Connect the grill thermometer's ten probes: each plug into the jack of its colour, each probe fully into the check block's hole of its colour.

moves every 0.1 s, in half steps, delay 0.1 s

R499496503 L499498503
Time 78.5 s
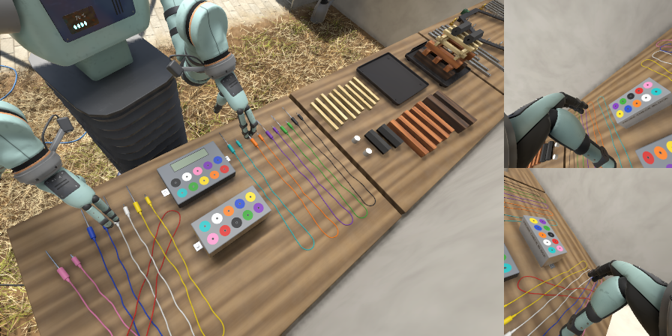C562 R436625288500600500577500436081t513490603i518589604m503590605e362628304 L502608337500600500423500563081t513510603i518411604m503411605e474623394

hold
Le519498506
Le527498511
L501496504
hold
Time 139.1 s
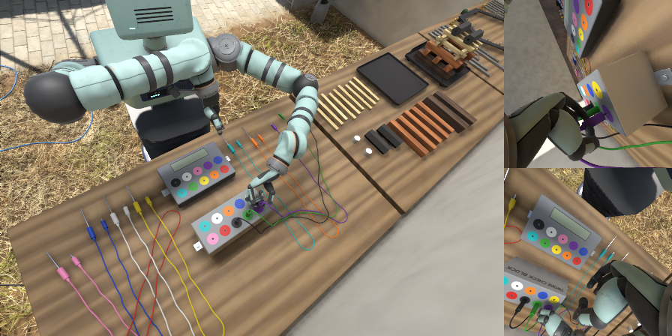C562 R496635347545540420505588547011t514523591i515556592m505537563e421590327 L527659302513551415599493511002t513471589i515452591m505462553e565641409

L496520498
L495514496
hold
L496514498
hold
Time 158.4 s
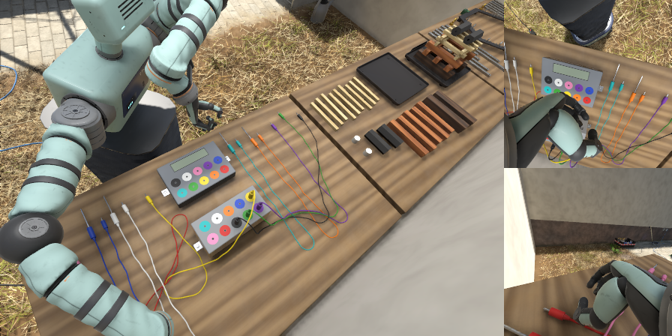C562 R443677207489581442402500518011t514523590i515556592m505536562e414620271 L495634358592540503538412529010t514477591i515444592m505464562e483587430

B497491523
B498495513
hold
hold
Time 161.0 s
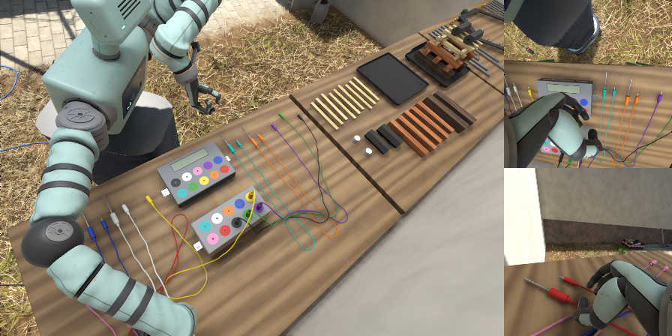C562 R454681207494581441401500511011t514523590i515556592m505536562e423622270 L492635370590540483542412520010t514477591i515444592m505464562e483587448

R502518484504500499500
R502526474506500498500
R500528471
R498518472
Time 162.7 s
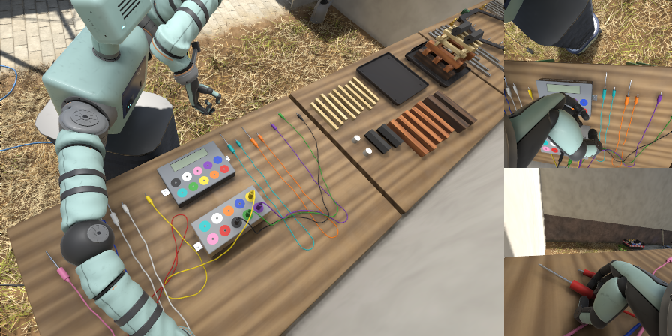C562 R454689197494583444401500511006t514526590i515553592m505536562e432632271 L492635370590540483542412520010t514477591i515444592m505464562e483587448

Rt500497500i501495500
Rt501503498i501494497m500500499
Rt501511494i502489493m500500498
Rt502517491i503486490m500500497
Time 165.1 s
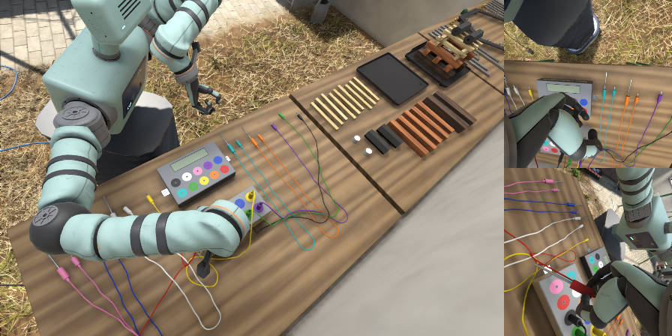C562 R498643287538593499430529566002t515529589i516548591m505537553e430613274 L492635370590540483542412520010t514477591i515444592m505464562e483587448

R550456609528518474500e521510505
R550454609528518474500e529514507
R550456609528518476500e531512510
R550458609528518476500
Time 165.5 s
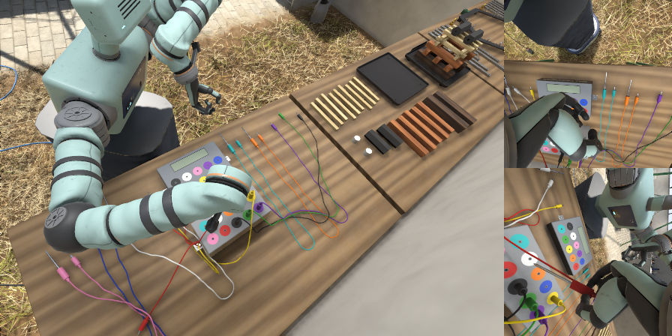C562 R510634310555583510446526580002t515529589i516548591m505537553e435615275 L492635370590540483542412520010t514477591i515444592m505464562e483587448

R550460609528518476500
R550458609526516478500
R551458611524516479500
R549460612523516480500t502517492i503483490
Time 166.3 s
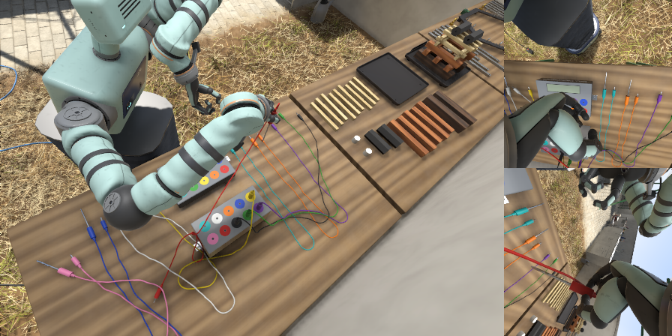C562 R534617357579558517473509596002t513529590i516548592m505537553e455617287 L492635370590540483542412520010t514477591i515444592m505464562e483587448

R520494547509504492500
R507498522
Rt503514493i503486491m500501499
R498496501t502509496i502490494
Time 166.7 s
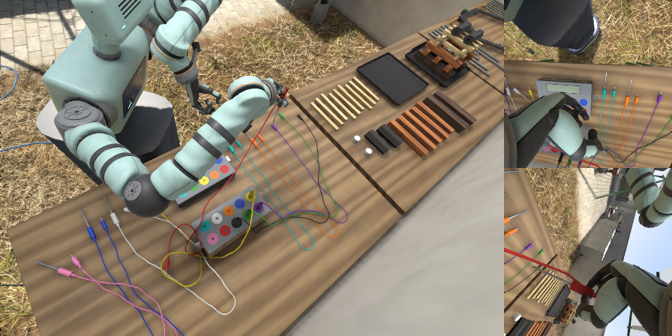C562 R539616368583553518476504597001t514529589i515548592m505537553e461618293 L492635370590540483542412520010t514477591i515444592m505464562e483587448

Rt502508497i502491495
hold
hold
hold
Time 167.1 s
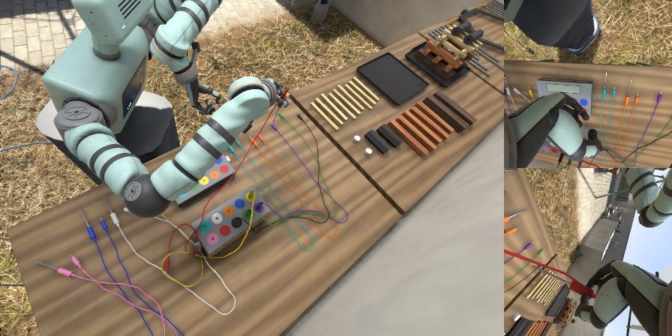C562 R539616368583553518476504597003t514528590i516548592m505538552e461618293 L492635370590540483542412520010t514477591i515444592m505464562e483587448

B500501494
B501503483
B502505471
B503507459
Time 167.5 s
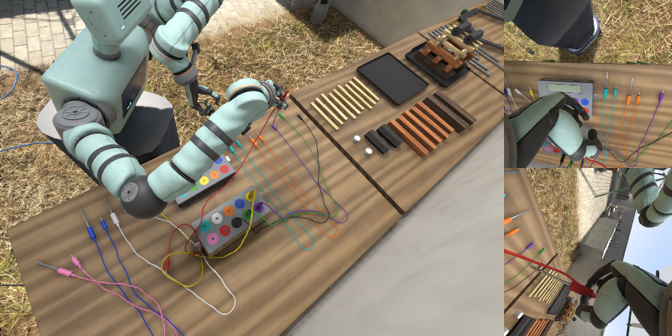C562 R538616365583553516479504598003t514528590i516548592m505538552e458618292 L491635368590540481543412519010t514477591i515444592m505464562e484587446

B504509448
B505511440
B506512433
B506512428
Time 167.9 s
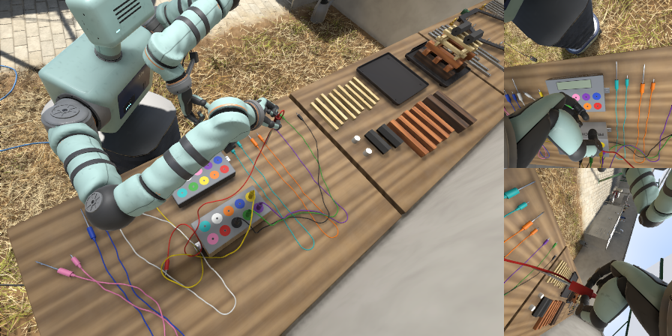C562 R533616345585553503494504600003t514528590i516548592m505538552e443618285 L487635356586540468545412512010t514477591i515444592m505464562e492587434

B506512426
B506512427
B506512429
B506512433
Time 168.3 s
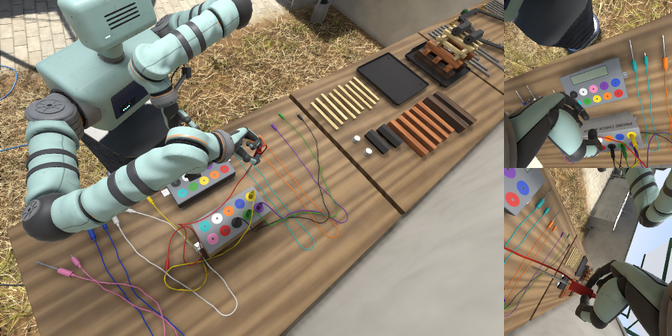C562 R520616318583553484516504599003t514528590i516548592m505538552e418618280 L477635339577540449547412502010t514477591i515444592m505464562e500587414

B505511440
B504509449
B503507459
B502505471
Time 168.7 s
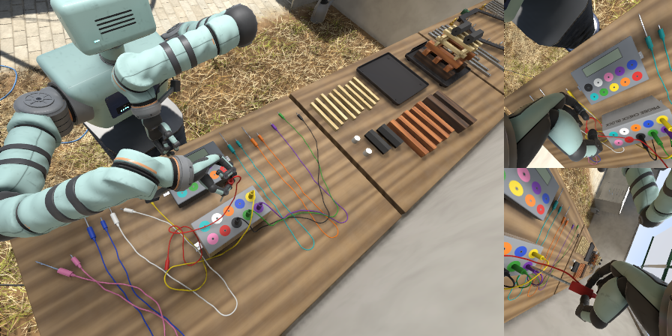C562 R504616299579553469535504594003t514528590i516548592m505538552e397618280 L466635327566540436547412493010t514477591i515444592m505464562e502587396

B501503483
hold
hold
hold
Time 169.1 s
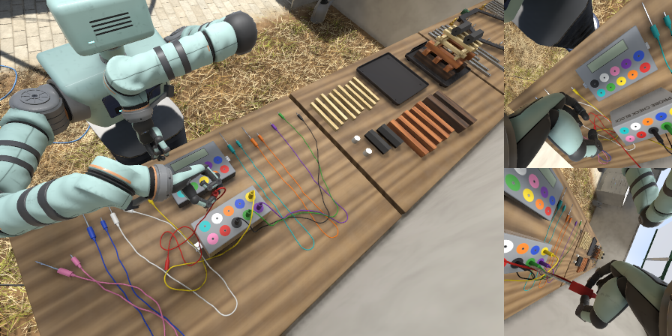C562 R498616293577553464540504592003t514528590i516548592m505538552e391618281 L462635323562540432546412490010t514477591i515444592m505464562e503587390

hold
hold
R507516496
R514540488
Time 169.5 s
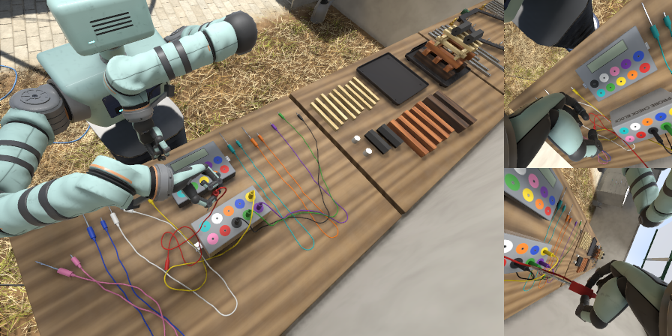C562 R499616293577553464540504592003t514528590i516548592m505538552e391618281 L462635323562540432546412490010t514477591i515444592m505464562e503587390

R521562481
R526574478
R523568480
R515552487
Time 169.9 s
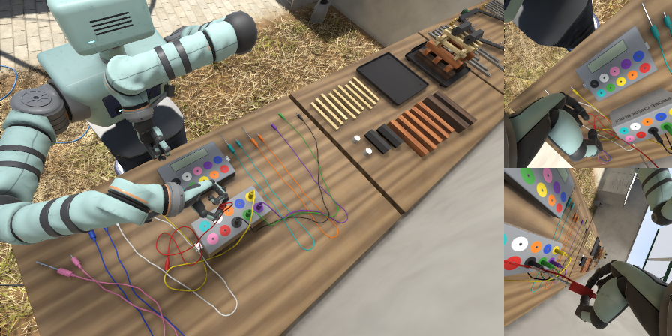C562 R503629289577553464540504592003t514528590i516548592m505538552e393625280 L462635323562540432546412490010t514477591i515444592m505464562e503587391

R507534496
R503522501
R502512503
R499508503
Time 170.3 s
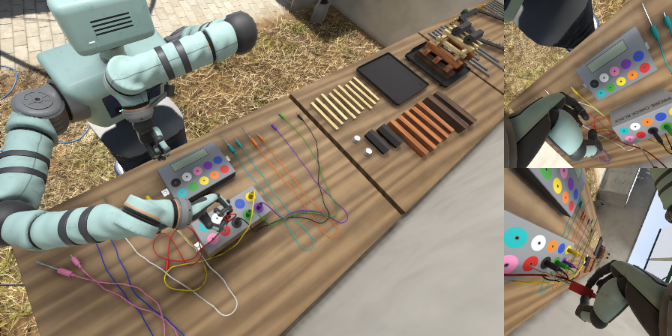C562 R505638286577553464540504592003t514528590i516548592m505538552e394630280 L462635324562540432546412490010t514477591i515444592m505464562e503587391

R499506503
R499504503
hold
hold
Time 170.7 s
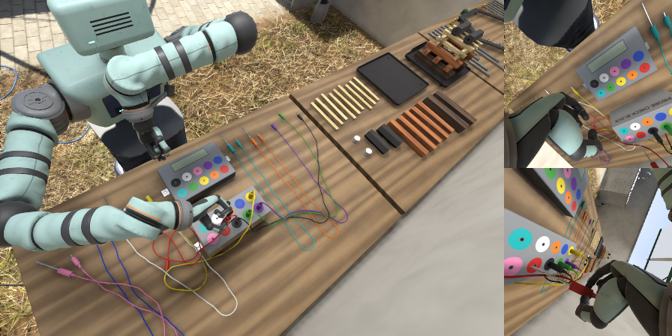C562 R506640286577553464540504592003t514528590i516548592m505538552e394631279 L462635323562540432546412490010t514477591i515444592m505464562e503587391

hold
hold
hold
R498498504
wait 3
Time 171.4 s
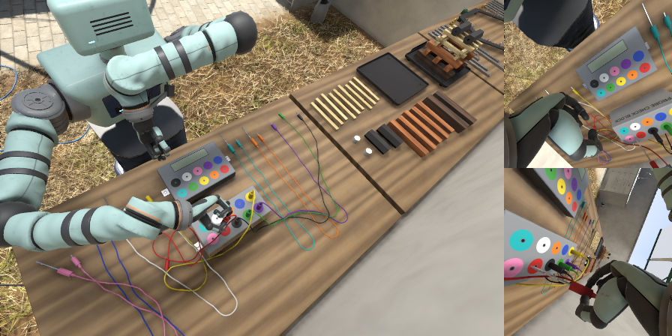C562 R505641286577553464540504592003t514528590i516548592m505538552e393632279 L462635324562540432546412490010t514477591i515444592m505464562e503587391

R505496504503500493500
R508494504505500487500
R501500502510500476500
R493502500513500469500
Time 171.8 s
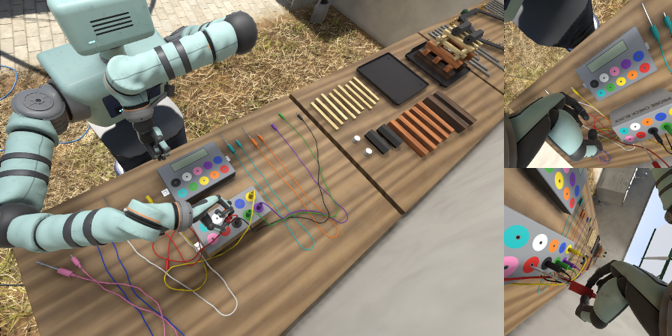C562 R507640286581548466540498592003t514528590i516548592m505538552e393634279 L462635324562540432546412490010t514477591i515444592m505464562e503587391

R492502498510500479500t502511495i501489494
Rt502513494i501487493
Rt502509496i501491495
hold
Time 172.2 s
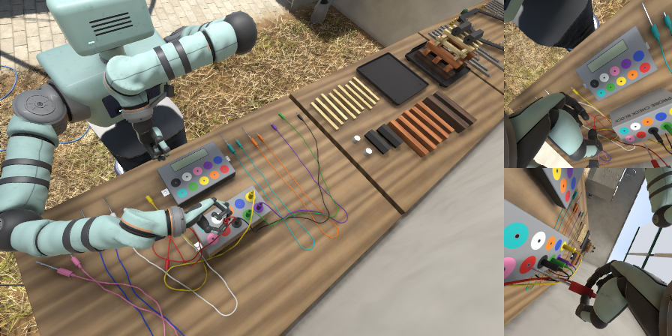C562 R506641286586540468539488591003t514528590i517548592m505538552e389642279 L462635323562540432546412490010t514477591i515444592m505464562e503587391

hold
hold
hold
R502496506
R504496509
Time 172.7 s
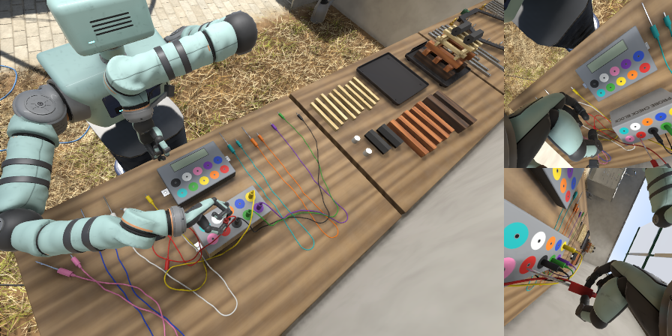C562 R506641286586540468539488591003t514528590i518548592m505538552e389642279 L462635323562540432546412490010t514477591i515444592m505464562e503587391

R506498508
R506500508
R502500506
R499500506
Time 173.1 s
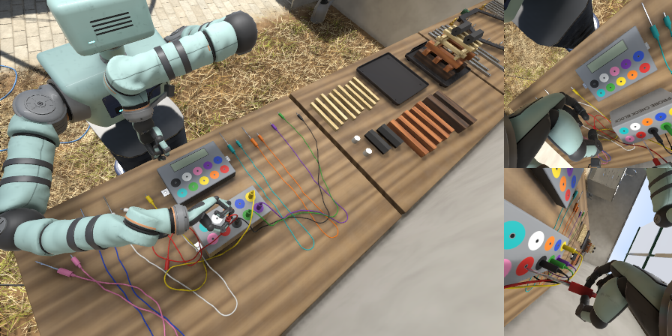C562 R507641287586540468539488591003t514528590i518548592m505538552e391642279 L462635324562540432546412490010t514477591i515444592m505464562e503587391

R499502503
R499504503
R499506503
R499506503t503510496i500490494
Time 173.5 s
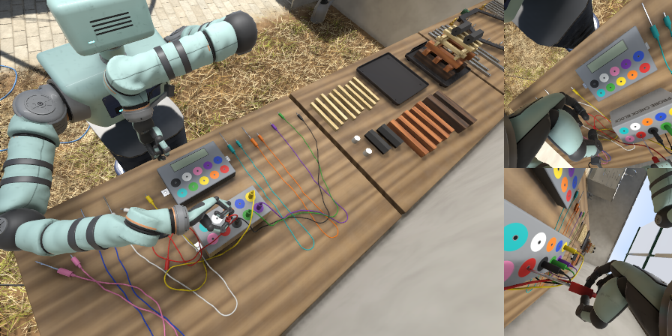C562 R507642287586540468539488591003t514528590i518548592m505538552e390643279 L462635324562540432546412490010t514477591i515444592m505464562e503587391

R499506503t503512495i500488493
Rt502509496i498491494
Rt502511495i497489493
Rt502509496i500491495
